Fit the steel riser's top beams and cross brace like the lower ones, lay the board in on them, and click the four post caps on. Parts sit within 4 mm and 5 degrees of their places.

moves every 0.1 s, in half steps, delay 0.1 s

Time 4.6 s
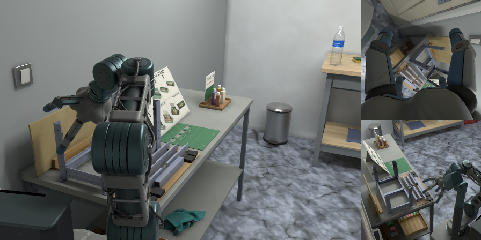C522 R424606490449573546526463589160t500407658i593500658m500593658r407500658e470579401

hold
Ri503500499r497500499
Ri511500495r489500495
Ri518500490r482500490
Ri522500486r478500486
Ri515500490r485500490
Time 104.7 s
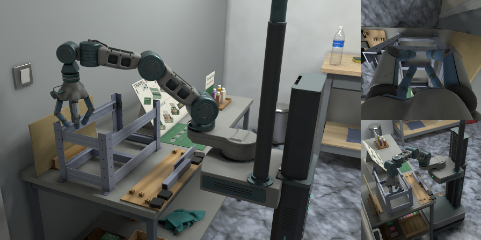C522 R403632568500600499458501591039t500471657i529500657m500529657r471500657e473581581

R588492529501472506500t500501500i499500500m500499500r501500500
R596496529501470506500t500504499i494500498m500494498r507500498
R599498525501468506500t500499501i501500501m500501501r498500501
R608498527502464508500
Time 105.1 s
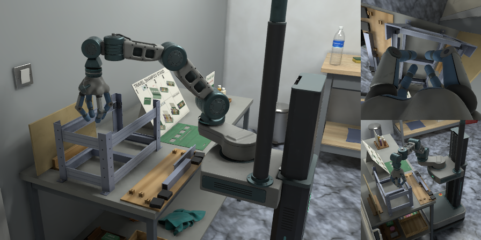C522 R425632575493600499437496578034t500473657i526500656m500526656r475500657e495576593

R618498529502460508500
R627498531502460508500
R629496533502460508500
R629498533504458509500
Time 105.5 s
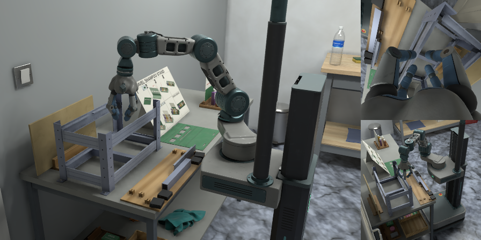C522 R448631581487599499420490559036t500472658i528500657m500528657r472500657e526569602

R627498533506458509500
R628500535506458507500
R626506538507458507500e637474540
R623516542509456504500e628484545
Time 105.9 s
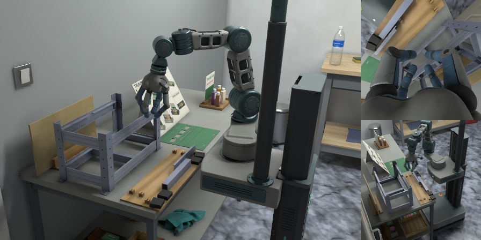C522 R475632587480598499407481530036t500472658i528500657m500528657r472500657e557561609

R616532548510454500500e616498538
R606550550509454494500
R588572551510454488500
R562592553509456484500
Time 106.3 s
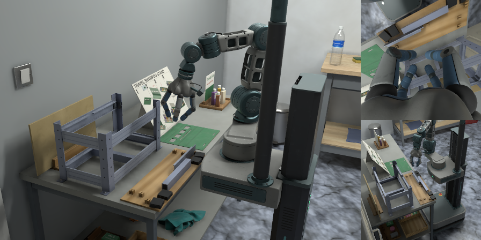C522 R498642598482598499402482496037t500472658i528500657m500528657r472500657e578562613

R535608554508460478500
R520614549505466476500
R512614540504472481500
R508596529503480487500
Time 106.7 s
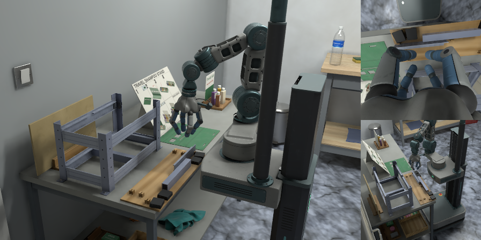C522 R504666608497600499405497470037t500472658i528500657m500528657r472500657e566561611

R505566515503490493500e443506493
R501538506e469508490
R500518500500500500500e488506492
R498506500
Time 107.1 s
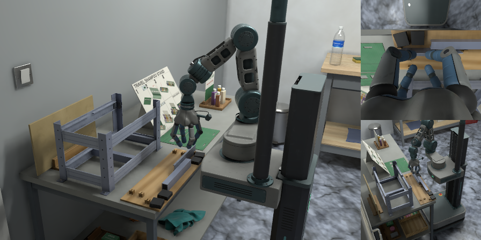C522 R505676610500600500406500465037t500472658i528500657m500528657r472500657e558562610

hold
hold
hold
R500500500
hold
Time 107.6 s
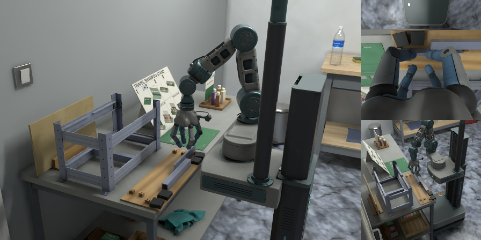C522 R505676610500600500406500466037t500472658i528500657m500528657r472500657e558562610

hold
R500512500
R500524500
R500538500
R500544500
